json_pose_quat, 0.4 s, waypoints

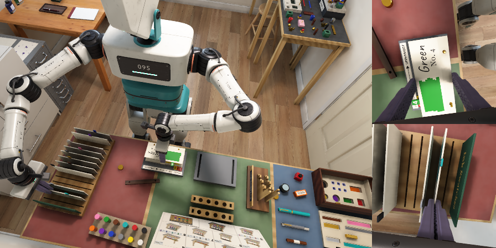R 584 -330 76, 0 0 -100, 100 -4 0, 2. L 324 110 77, 0 -1 -100, -100 1 0, 79. Base. Camera 743 226 1032, -53 -4 -85, -16 99 5
{"right": {"position": [0.584, -0.330, 0.076], "rotation": [0.000, -0.722, -0.691, -0.001], "gripper": 0.002}, "left": {"position": [0.324, 0.110, 0.077], "rotation": [0.003, 0.704, -0.710, 0.006], "gripper": 0.079}, "base": [0.000, 0.000, 0.000]}

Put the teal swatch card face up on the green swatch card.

{"right": {"rotation": [0.001, -0.721, -0.693, -0.001], "gripper": 0.000}, "left": {"position": [0.324, 0.110, 0.083], "rotation": [0.003, 0.705, -0.709, 0.005], "gripper": 0.069}}
